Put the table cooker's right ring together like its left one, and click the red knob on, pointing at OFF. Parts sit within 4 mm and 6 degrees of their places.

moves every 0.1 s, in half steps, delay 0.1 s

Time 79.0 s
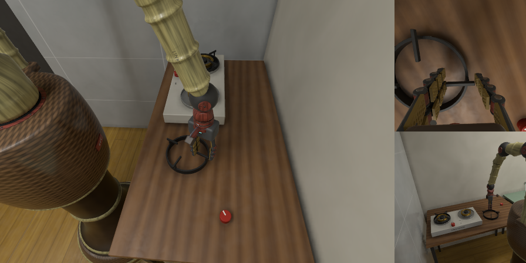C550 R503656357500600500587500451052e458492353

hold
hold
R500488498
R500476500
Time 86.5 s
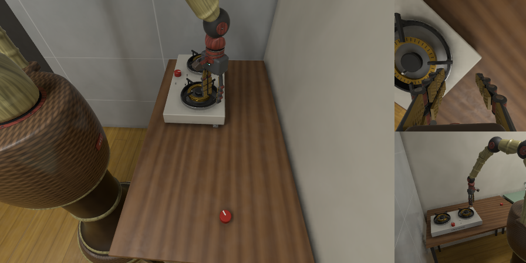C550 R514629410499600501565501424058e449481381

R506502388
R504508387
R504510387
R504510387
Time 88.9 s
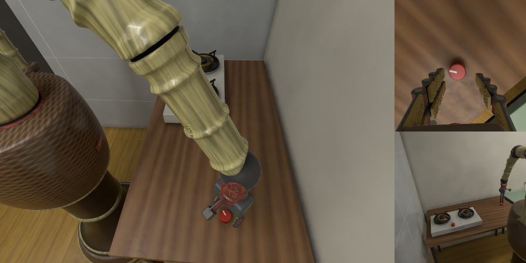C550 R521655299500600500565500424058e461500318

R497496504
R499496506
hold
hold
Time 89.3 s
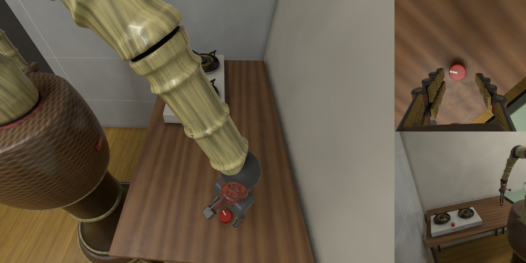C550 R521655299500600500565500424058e461500318

hold
R497508508
R496522514
R496536512
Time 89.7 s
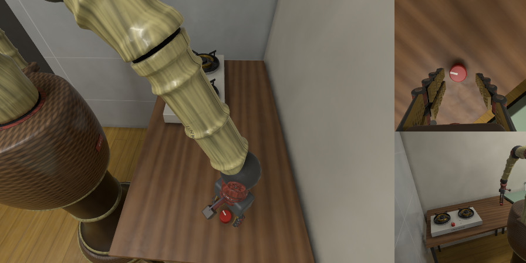C550 R521657300500600500565500424058e461501318

R499542506500500500468
R498534502
R498520500
R498504500498500498500
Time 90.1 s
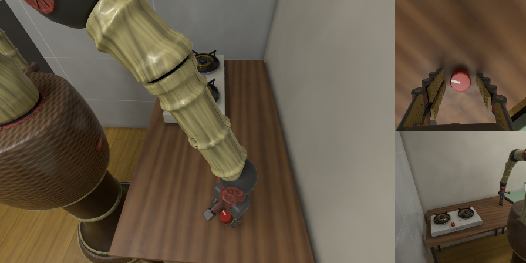C550 R521665301499600500565501424057e463508318

hold
hold
hold
hold
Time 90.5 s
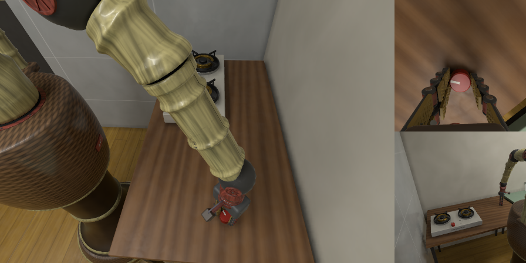C550 R521666301500600500565500424036e463509318

R497486504
R494470511
R487454534500502500500
R477444559500504500500
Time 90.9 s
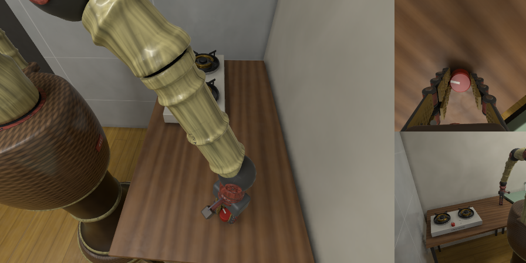C550 R520662303500600500565500424036e463506319

R472442581500512500500
R470444591500520500500
R468450594502526502500
R470452593502534502500
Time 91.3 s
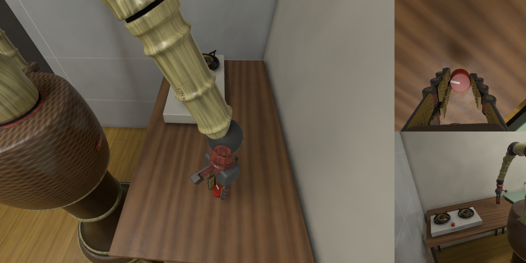C550 R514651320501600499556499417036e459493329

R468456594502538502500
R466456596502540500500
R466458596502542500500
R466458596502542500500
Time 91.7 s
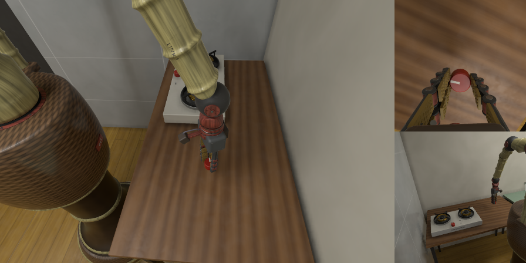C550 R508641340501600499531499405036e454483342

R468462596502540502500
R468462596502540502500
R468464596502542500500
R467466598502542500500
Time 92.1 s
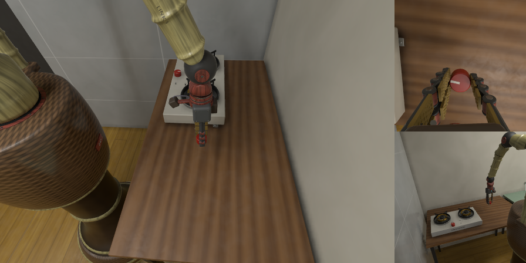C550 R501634362500600499501499400036e448475354

R465468598502542500500
R468468596502542500500
R468470596502540502500
R467472598502540502500
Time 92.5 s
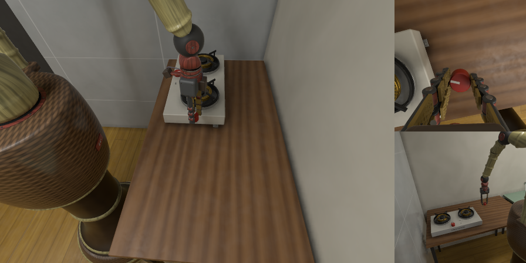C550 R494627383501600499470500405036e441469366

R467474600502542500500
R465476600502542500500
R465478600502542500500
R467480600502542500500
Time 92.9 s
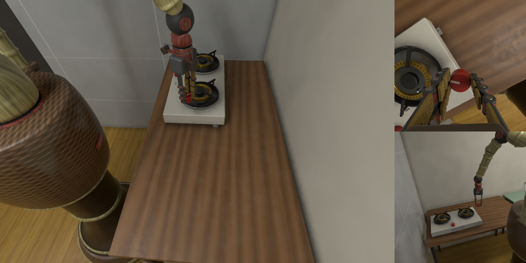C550 R487623405500600499443499418036e434466378

R469484601502540500500
R467488600502540500500
R467494602502542500500
R467500602502542500500
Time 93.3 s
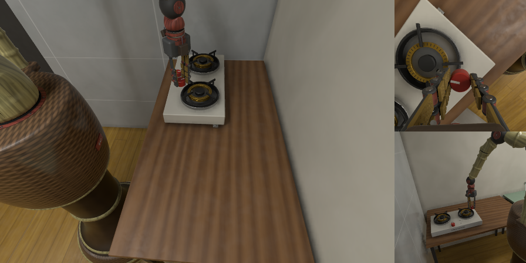C550 R480620427500600499421500439036e429466389

R467506600502540500500
R465518598502538500500
R468534592502534500500
R472548583502530500500
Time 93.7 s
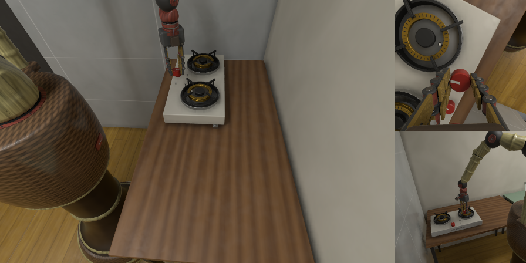C550 R473622446500600499407500462036e426470401

R478566566502520498500
R485578544504512499500
R491566519
R495542503502502500500
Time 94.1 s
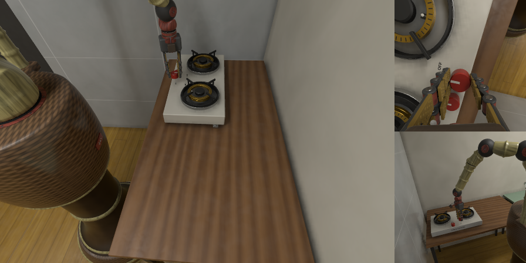C550 R469637462500600499402500478036e427483413

R498518498
hold
hold
hold
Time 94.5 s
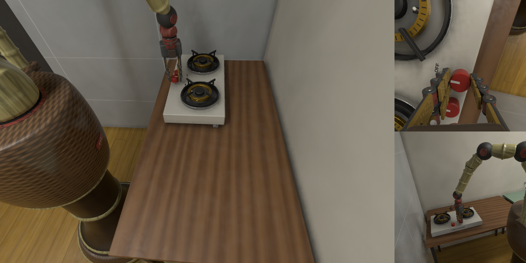C550 R468643462500600500402500479036e428487415

hold
hold
R499496496
R499496494
hold
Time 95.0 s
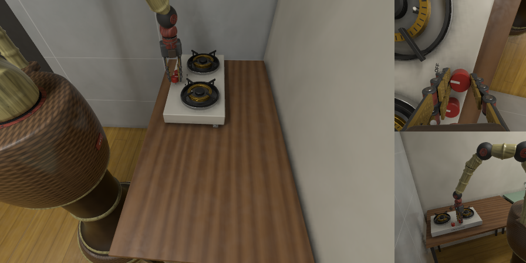C550 R468643462500600500402499479036e428487415

hold
hold
R498498498
R499502496
R501504496
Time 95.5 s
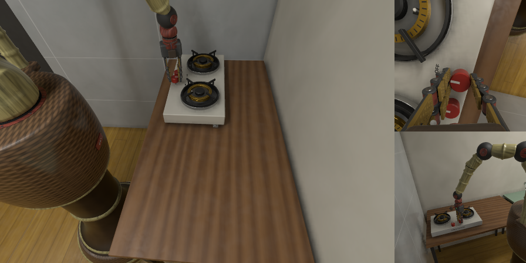C550 R468643462500600500402499479036e429487415

R499506496
R498506498
R498506498
R498506498
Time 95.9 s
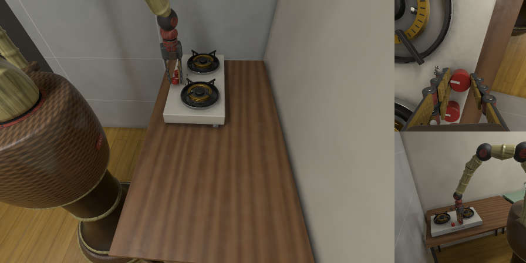C550 R469645462500600500402499479036e429489416

R498506498
R498508498
R498506498
R496506497
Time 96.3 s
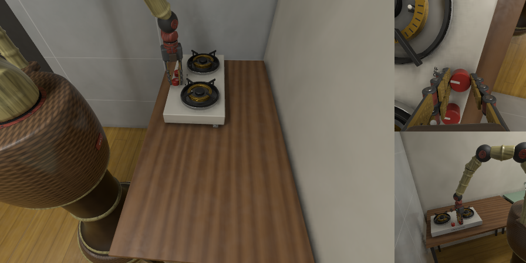C550 R469648462499600500402499479036e430491416

R496508497
R496512497
R498514498500498500500
R496518497
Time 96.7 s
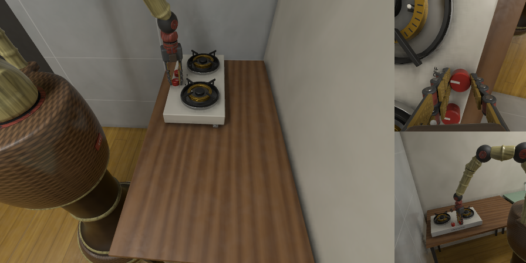C550 R469648462500600500402500479036e430491417

R498518498
R498522498
R498524498
R500498500500500500500
